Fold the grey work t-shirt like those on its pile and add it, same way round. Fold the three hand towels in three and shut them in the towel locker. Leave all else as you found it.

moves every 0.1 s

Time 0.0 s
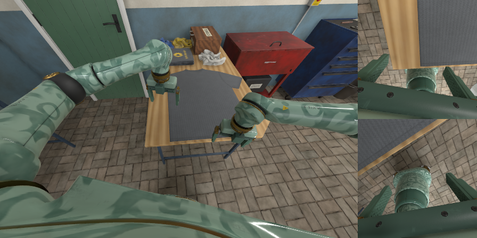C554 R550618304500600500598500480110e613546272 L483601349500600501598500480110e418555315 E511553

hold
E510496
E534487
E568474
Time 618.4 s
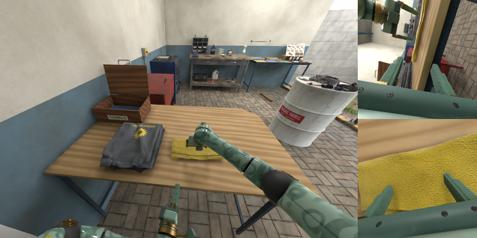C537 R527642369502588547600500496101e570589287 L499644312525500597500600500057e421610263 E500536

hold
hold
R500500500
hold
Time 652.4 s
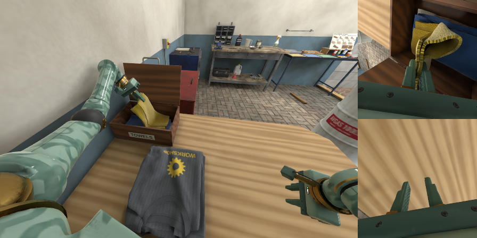C541 R592614283513595528539469587031e625571208 L450590397556582508418555516008e423566323 E524540

L521474494497501491500
L521476494497501491500
L522477494498501492500
L522478493499500494500
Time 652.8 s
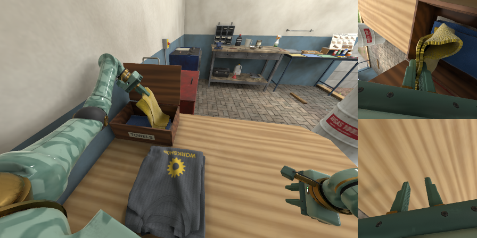C541 R592614283513595528539469587031e625571208 L459580395565576505425564514008e425564324 E524540

L522479493499500495500e509501502
L523481493498501495500
L523482494498501495500
L522484494498501495500
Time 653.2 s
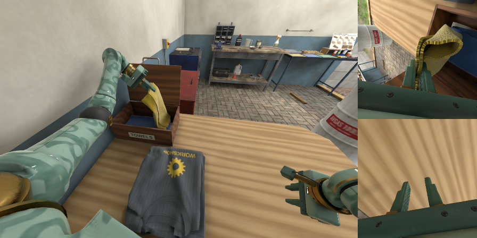C541 R592614283513595528539469587031e625571208 L468572392570572503429569513008e429564325 E524540

L522485493499501496500
L523486493499501497500
L521489494499501497500
L519492495499501497500
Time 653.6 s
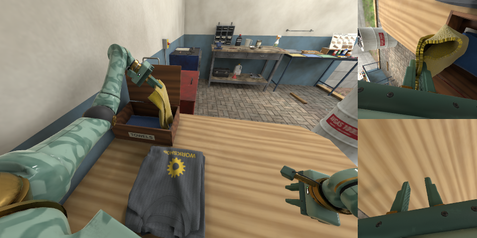C541 R592614283513595528539469587031e625571208 L478567389573569501432572513008e432564325 E524540

L515497496
L512500497
L508504498500500500500
L505507498500500501500
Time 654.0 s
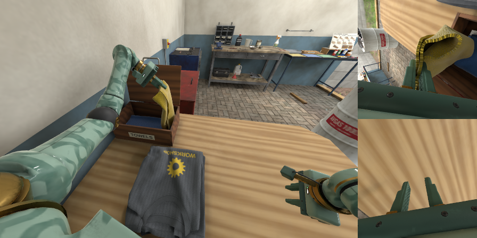C541 R592614283513595528539469587031e625571208 L482568388573569500432572513008e435566325 E524540

L499510499500500501500
L492512501500500501500
L480514503501500503500
L470514505501500504500
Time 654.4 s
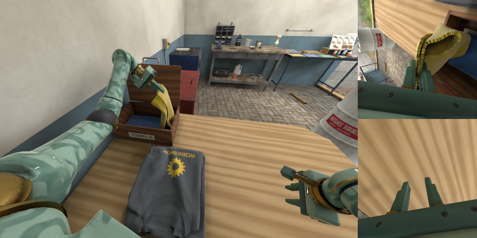C541 R592614283513595528539469587031e625571208 L477574389570571501429569514008e433567324 E524540

L464515506501500505500
L464517506502499505500
L466520505502499506500
L468521504502499506500
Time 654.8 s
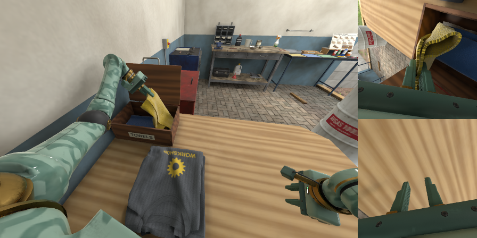C541 R592614283513595528539469587031e625571208 L462582392564576503424564514008e427567323 E524540

L472522504502499507500
L475522504502499508500e498504498
L478523504502500509500
L481523503502500509500
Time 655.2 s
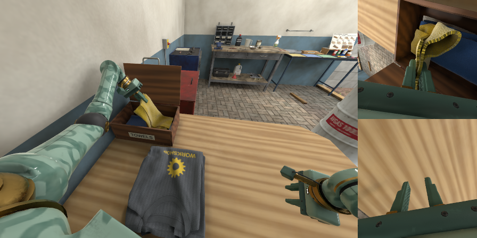C541 R592615283513595528539469587031e625571208 L452592394556583506418554516008e425569322 E524540

L483523503503499509500
L485522502503499509500
L491514501
hold
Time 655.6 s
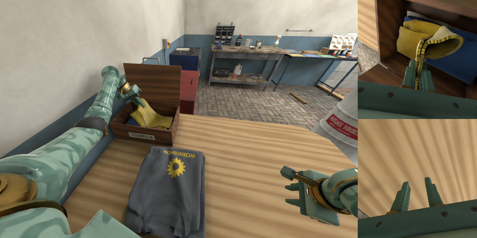C541 R592615283513595528539469587031e625571208 L447600395548587509413546516008e424572321 E524540

hold
L500499499500500501500
hold
hold
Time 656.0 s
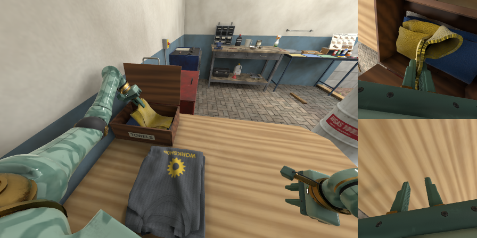C541 R592615283513595528539469587031e625571208 L447600395547588509413546516008e424572321 E524540

hold
hold
hold
hold
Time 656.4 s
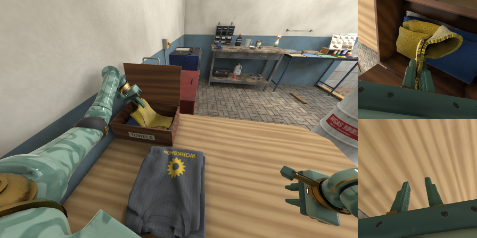C541 R592615283513595528539469587031e625571208 L447600395547588509413546516008e424572321 E524540

hold
hold
hold
L487510502501500504500
L474520504502500508500
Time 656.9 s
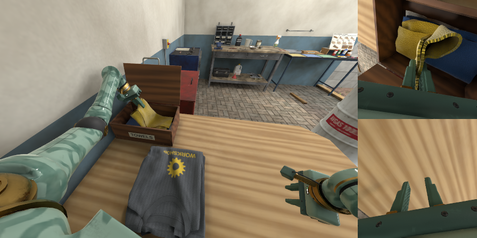C541 R592615283513595528539469587031e625571208 L445601396546589509412544517008e423572321 E524540

L470524504502500510500
L473523504502500510500
L475523504502500510500
L477522504502500510500
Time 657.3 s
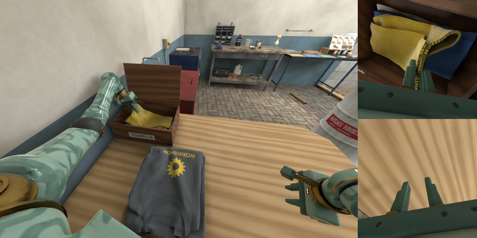C541 R592615283513595528539469587031e625571208 L434612398533594511407531518008e421572320 E524540

L479522503502500510500
L483520503502500509500
L490512501501500506500
L496503500
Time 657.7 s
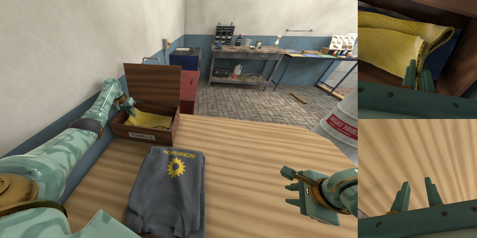C541 R592615283513595528539469587031e625571208 L427620399522597513404520519008e420573319 E524540

hold
hold
hold
L497501500501500503500
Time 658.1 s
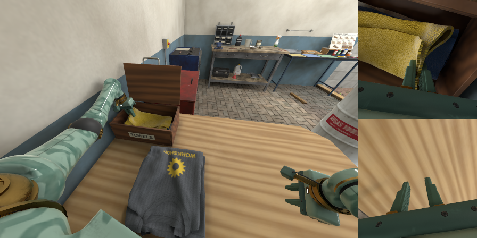C541 R592615283513595528539469587031e625571208 L426620399522597513404519519008e420573319 E524540

L494502500501500504500
L492502500501499505500
L491501500501499505500
L492502499501500505500
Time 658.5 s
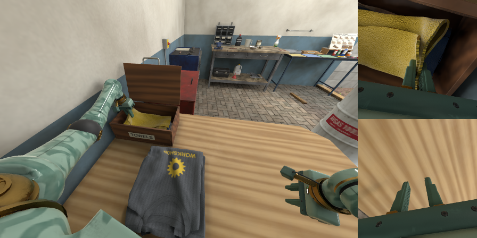C541 R592615283513595528539469587031e625571208 L423621399515598515402512518008e419573319 E524540

L493502499501501505500
L495501500500500503500
hold
hold
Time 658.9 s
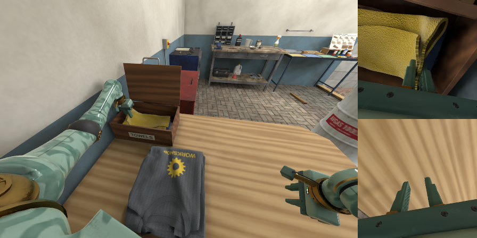C541 R592615283513595528539469587031e625571208 L421621399512598515402509518008e419574319 E524540

hold
L500499499500500500514
hold
hold
L500500500
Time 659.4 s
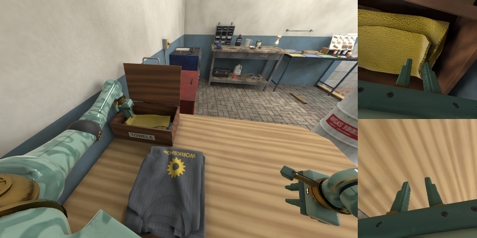C541 R592615283513595528539469587031e625571208 L422621399512598515402509518022e419574318 E524540

L500499500500500500523
L499498500
L499493500500500500506
L499485499
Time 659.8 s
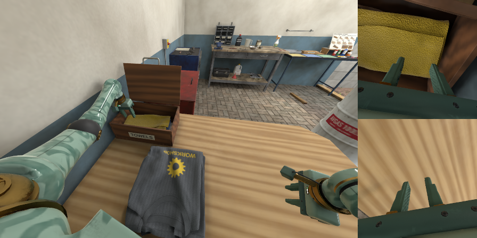C541 R592615283513595528539469587031e625571208 L421620399512598515402509518052e419573319 E524540

L502474499
L507463498500500498500
L513456498499500495500
L521455496498500491500
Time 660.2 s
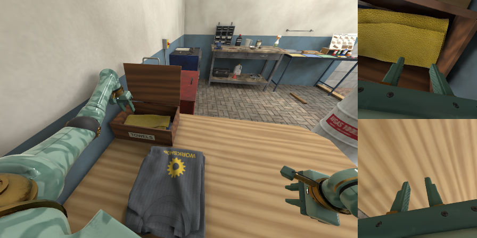C541 R592615283513595528539469587031e625571208 L424606399515598515402512518052e419570320 E524540

L523462496498501491500
L514480497499501495500
hold
hold
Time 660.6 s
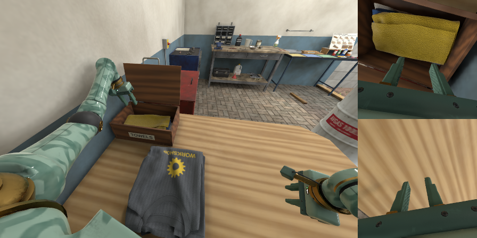C541 R592615283513595528539469587031e625571208 L430596397523596513404520518052e420567322 E524540

hold
L510492500499494495497
L519485500499488490496
L522483500499486488500
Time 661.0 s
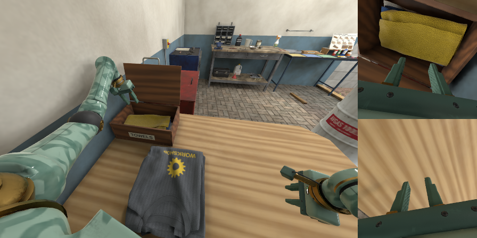C541 R592615283513595528539469587031e625571208 L434593398529595515404528510048e421567322 E524540

L521484500499487488500
L520483501499486488500
L518483502499486488497
L516483503499487488500
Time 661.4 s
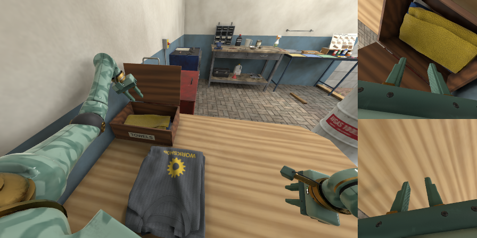C541 R592615283513595528539469587031e625571208 L443586398541589520411544490045e422569322 E524540

L515483503499487488500
L514482504502486488500e504509498
L513482505505486488500
L512482506506487488500
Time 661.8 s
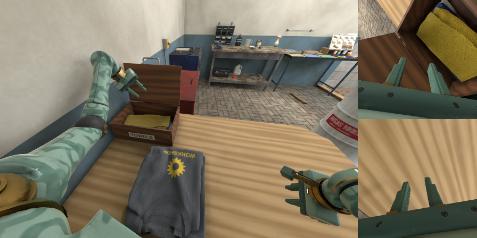C541 R592615283513595528539469587031e625571208 L449579400551580532424559474045e423572321 E524540

L511482506506487488497
L510481506506486488500
L510481507506486488500
L508481508506487488500
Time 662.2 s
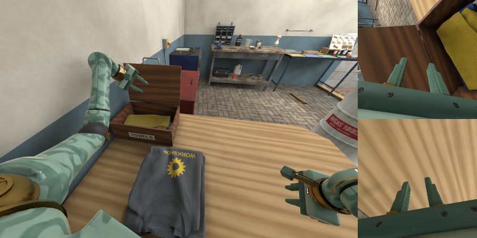C541 R592615283513595528539469587031e625571208 L453571403556567549442574466042e425578318 E524540

L507482508506487488500
L505482509506486488500
L505482510506486488497
L503482513508487490500e515510497
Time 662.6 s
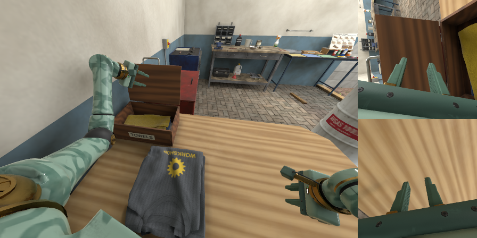C541 R592615283513595528539469587031e625571208 L456563407555552566464586463039e429582317 E524540

L502482515511487492500e517510497
L501481517512487492500e516508497
L501481518512487493497e516506498
L501482519512487493500
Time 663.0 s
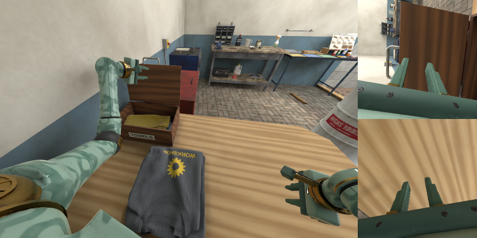C541 R592614283513595528539469587031e625571208 L456555414546534582481594472036e436585316 E524540

L501483520512487493500
L501485521512487493500
L501486520512487493500
L501489518509490496500
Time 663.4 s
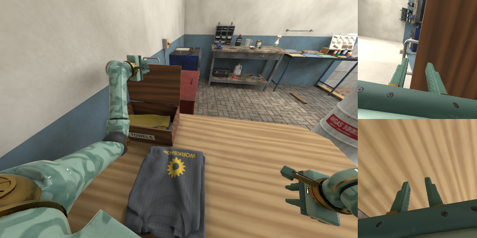C541 R592614283513595528539469587031e625571208 L457548423532514593495599486036e442586315 E524540

L501492518507493498497
L500494518506494499500
L499495518506494499500
L498495518506494499500
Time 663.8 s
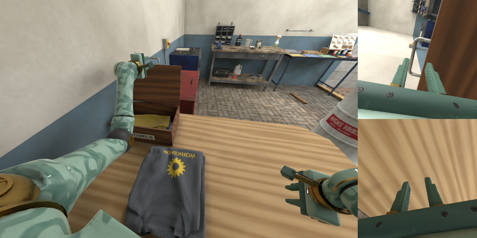C541 R592614283513595528539469587031e625571208 L457545431524505597499600495033e445583317 E524540

L498496517505495499500
L499498510503497499500
L500500503
L500500500500499500500
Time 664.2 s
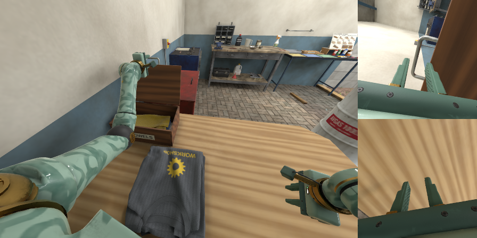C541 R592614283513595528539469587031e625571208 L457544435519500598500600500033e446581319 E524540

hold
hold
L501500507
L502499515
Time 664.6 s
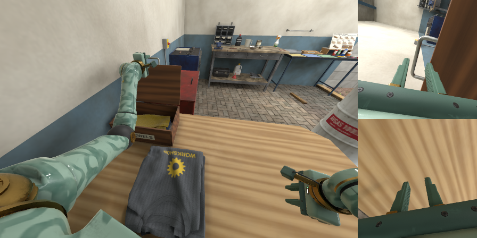C541 R592614283513595528539469587031e625571208 L457544437519500598500600500033e447580319 E524540

L502498519
L503498519
L503498518
L503498517
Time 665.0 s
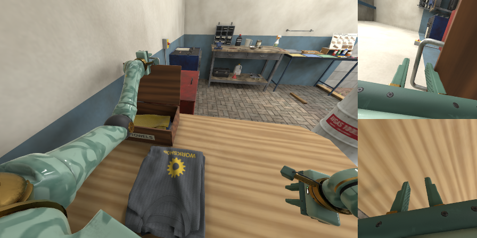C541 R592614283513595528539469587031e625571208 L459544445519500598500600500033e446571324 E524540

L501499510
hold
hold
hold
hold
